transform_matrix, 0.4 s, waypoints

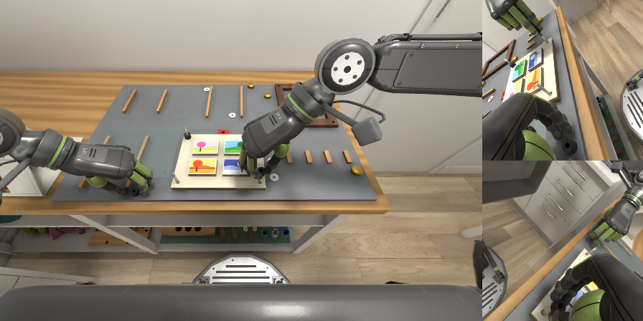R 305 -45 83, -1 -1 -100, -27 96 -1, 9, tips 15 34 125, 24 57 125, 6 60 126, -10 43 56, -22 42 51. L 287 247 31, 0 0 -100, -23 97 0, 27, tips 15 -26 124, 24 -68 125, 6 -68 125, -10 -40 66, -21 -39 60. Base. Head 0 54. Camera 93 1 409, 59 0 -81, 0 -100 0
right matrix: -0.964 -0.266 -0.013 0.305 -0.266 0.964 -0.011 -0.045 0.016 -0.007 -1.000 0.083; gripper: 0.009; thumb: 0.015 0.034 0.125; index: 0.024 0.057 0.125; middle: 0.006 0.060 0.126; ring: -0.010 0.043 0.056; little: -0.022 0.042 0.051
left matrix: -0.973 -0.229 -0.001 0.287 -0.229 0.973 -0.001 0.247 0.001 0.000 -1.000 0.031; gripper: 0.027; thumb: 0.015 -0.026 0.124; index: 0.024 -0.068 0.125; middle: 0.006 -0.068 0.125; ring: -0.010 -0.040 0.066; little: -0.021 -0.039 0.060
base: 0.000 0.000 0.000
head: -0.003 0.942

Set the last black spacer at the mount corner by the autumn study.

right matrix: -0.964 -0.266 -0.013 0.305 -0.266 0.964 -0.011 -0.045 0.016 -0.007 -1.000 0.068; gripper: 0.000; thumb: 0.014 0.046 0.122; index: 0.023 0.054 0.125; middle: 0.006 0.052 0.123; little: -0.021 0.042 0.051
left matrix: -0.973 -0.231 -0.001 0.287 -0.231 0.973 -0.001 0.247 0.001 -0.001 -1.000 0.028; gripper: 0.014; thumb: 0.015 -0.032 0.124; index: 0.024 -0.062 0.125; middle: 0.006 -0.061 0.125; ring: -0.010 -0.040 0.065; little: -0.021 -0.039 0.059
head: 0.000 0.941
